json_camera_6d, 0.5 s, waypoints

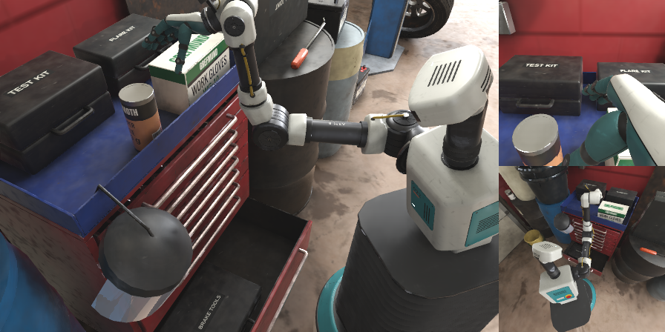R -208 -264 910, -55 79 28, -72 -62 33, 96, tips 15 -12 123, 21 106 124, 4 106 125, -13 107 122, -28 104 102. Camera 1610, -1 -71 -70
{"arm": {"position": [-0.208, -0.264, 0.910], "rotation": [-0.431, 0.022, -0.902, -0.717, -0.615, 0.327], "gripper": 0.096, "thumb": [0.015, -0.012, 0.123], "index": [0.021, 0.106, 0.124], "middle": [0.004, 0.106, 0.125], "ring": [-0.013, 0.107, 0.122], "little": [-0.028, 0.104, 0.102]}}

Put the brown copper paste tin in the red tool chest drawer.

{"arm": {"position": [-0.221, -0.249, 0.881], "rotation": [-0.685, -0.093, -0.723, -0.543, -0.596, 0.591], "gripper": 0.096, "thumb": [0.015, -0.012, 0.123], "index": [0.021, 0.106, 0.124], "middle": [0.004, 0.106, 0.125], "ring": [-0.013, 0.107, 0.122], "little": [-0.028, 0.104, 0.102]}}
